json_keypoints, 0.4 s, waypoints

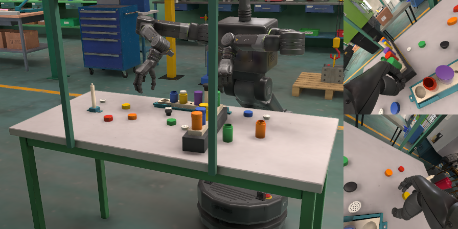R 504 -272 100, 0 0 -100, 96 -29 0, 55, tips 15 12 124, 24 82 125, 6 82 126, -10 40 66, -22 39 60. L 395 66 116, 0 1 -100, -98 -19 0, 0, tips 15 -44 123, 24 -52 125, 6 -51 124, -10 -40 63, -22 -39 57. Base. Camera 1934 921 632, -76 -56 -34, -58 81 -3
{"right": {"points": [504.2, -271.9, 220.1, 468.0, -260.8, 100.2, 540.1, -282.3, 100.1], "thumb": [14.9, 11.5, 124.4], "index": [23.9, 81.8, 125.1], "middle": [6.1, 81.7, 125.6], "ring": [-10.0, 40.4, 65.7], "little": [-21.5, 38.9, 59.6]}, "left": {"points": [395.1, 65.6, 236.4, 384.8, 64.3, 116.4, 404.4, 68.2, 116.3], "thumb": [15.3, -44.1, 123.2], "index": [23.8, -52.0, 125.0], "middle": [6.1, -51.1, 124.4], "ring": [-10.3, -40.1, 63.4], "little": [-21.6, -39.4, 57.3]}, "base": [0.0, 0.0, 0.000]}

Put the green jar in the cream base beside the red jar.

{"right": {"points": [529.5, -324.2, 200.4, 493.1, -312.8, 80.5, 565.1, -335.3, 80.3], "thumb": [15.2, 11.1, 124.1], "index": [23.8, 81.8, 125.1], "middle": [6.1, 81.2, 125.7], "ring": [-10.0, 40.3, 65.7], "little": [-21.3, 38.9, 59.6]}, "left": {"points": [469.4, 116.3, 305.6, 432.9, 109.6, 185.7, 505.2, 122.9, 185.5], "thumb": [15.5, -12.6, 124.9], "index": [23.8, -81.1, 125.6], "middle": [6.8, -81.2, 125.4], "ring": [-10.3, -40.1, 65.4], "little": [-21.1, -39.5, 58.8]}}
